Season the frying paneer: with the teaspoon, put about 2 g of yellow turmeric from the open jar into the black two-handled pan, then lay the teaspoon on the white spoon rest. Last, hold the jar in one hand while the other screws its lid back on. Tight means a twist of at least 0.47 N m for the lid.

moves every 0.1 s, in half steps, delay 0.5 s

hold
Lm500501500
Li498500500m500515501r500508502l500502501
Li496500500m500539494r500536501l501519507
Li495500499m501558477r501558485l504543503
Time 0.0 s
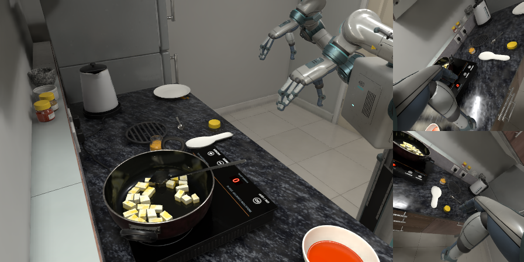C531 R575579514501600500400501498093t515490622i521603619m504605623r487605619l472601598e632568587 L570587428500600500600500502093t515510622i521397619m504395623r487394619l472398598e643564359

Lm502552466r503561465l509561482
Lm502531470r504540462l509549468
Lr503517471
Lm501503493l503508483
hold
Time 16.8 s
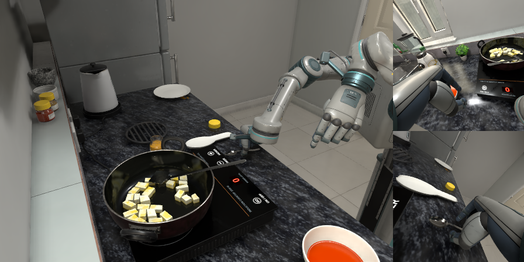C531 R538645461488596524501476597012t515526622i515569623m506536587r492532578l482532570e595586490 L568592388473595514546500589005t515470622i515435623m507464587r491469578l481468570e651584350

R494474506500488500500
R496484504500492500500
R498492500
hold
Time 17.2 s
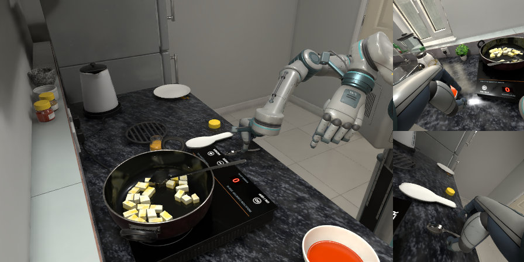C531 R537637462486596523493476597044t515505623i515590622m506536587r492532578l482532570e595579494 L568592388473595514546500589005t515470622i515435623m507464587r491469578l481468570e651584351

R500500500
hold
hold
Rt500499500i501502500m500502504
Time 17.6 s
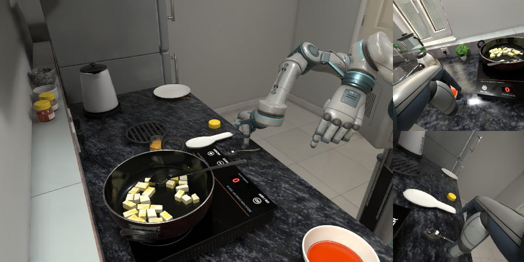C531 R536633463485596522487476596049t515501622i515594621m506536587r492532578l482532570e594576497 L568592388473595514546500589005t515470622i515435623m507464587r491469578l481468570e651584351

Rt500496500i504505499m499512519
Rt500492500i506508498m499533533
Rt500491500i506508498m500553531
Rt500493500i505505499m501556518
Ri503503499m501536504
Rm501519500
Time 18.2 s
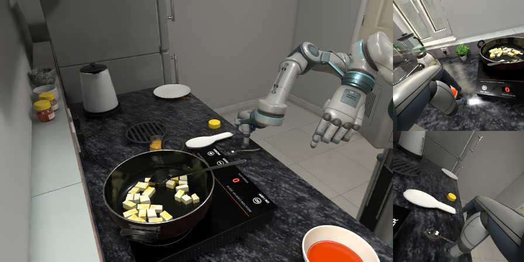C531 R536633463485596522487476596053t515500622i517595621m506539593r492532578l482532570e594576497 L568592388473595514546500589005t515470622i515435623m507464587r491469578l481468570e651584350

Rm501507499
R498500500t500506500i500495502m500494500
R494500506498498502500t500512500i500489503m500489500 L498504504500498500500e494502500
R488498514496496506500i500489503m500489500 L496506510500496502500e490498502
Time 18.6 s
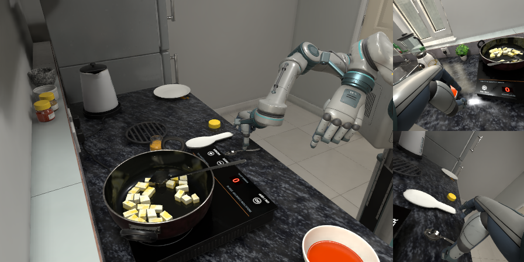C531 R536633463485596522487476596093t515491622i523603619m506598624r492532578l482532570e594576497 L568592388473595514546500589005t515470622i515435623m507464587r491469578l481468570e651584350

R479496526494494510500t500508500i500496501m500496500 L494512520500494502500e488490504
R469494537490490514500i500498501m500497500e477502568 L491516528500492502500e482484506
R459492549486486520500t500503500i500496501 L487524536500490502500
R449492557483482524500t501511500i500490502m500494500r500499497l501499498 L483528544500488502500
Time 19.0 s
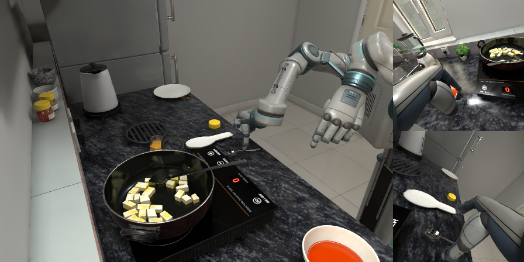C531 R535633463484596521487477596088t515496622i524599621m506598623r492532578l482532570e594576498 L568592388472595514545500589005t515470622i515435623m507464587r491469578l481468570e651584351

R447492561481480524500t500501500i500499500m500499500r500499500l500500501 L481532550500486502500
R449492561483482524500t501513499i500495500m500493499r500499497l501500499 L481534552500484502500
R447492559483484524500t500495499i500504499m500502499r500500501l500501502 L479536556500482502500
R447492559483482524500m500502500 L477540562502482504500
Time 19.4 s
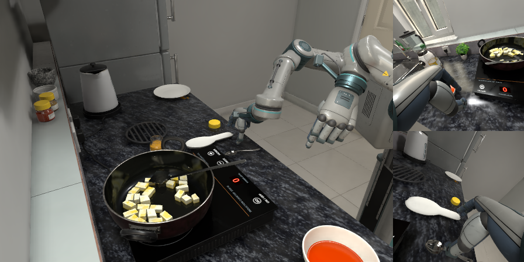C531 R530632469476596515483481597075t515503622i524593622m506592623r492532578l482532570e591575507 L566595392471595513541500591005t515470622i515435623m507464587r491469578l481468570e649582351

R445494563483482526500 L475544569502480504500
R447494563483482526500 L474546575500478504500
R447494561483482524500 L472550579500478504500
R445494559483482524500e528550577 L472552579500478504500
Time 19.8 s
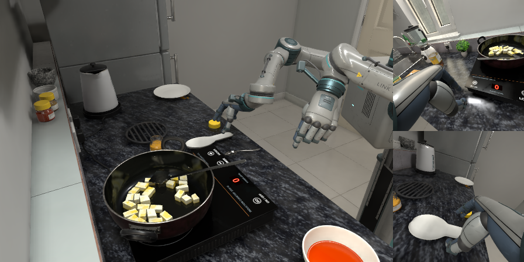C531 R518631481458591498472490595061t516512622i524587623m506587623r492531577l482532569e588578530 L562602403468594509530501595005t515470622i515435623m507464587r491469578l481468570e640575355

R445494559483482524500 L470552581502476504500
R445494563483482526500 L470554583502474506500
R447496561483482524500 L470554583500476506500
R447496559483482524500 L470554583500476504500
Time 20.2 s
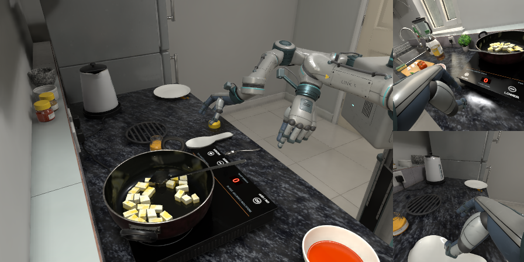C531 R505629495442578477459496591072t515504622i524591622m506591623r492531578l482532570e592587554 L556613420464593503513502599005t515470622i515435623m507464587r491469578l481468570e619566370

R451496553482484522500 L470554585502476504500
R461498543486488518500 L472550581502478504500
R475498529492492512500 L475544569502480504500
R484498518494494508500 L479538556500484504500
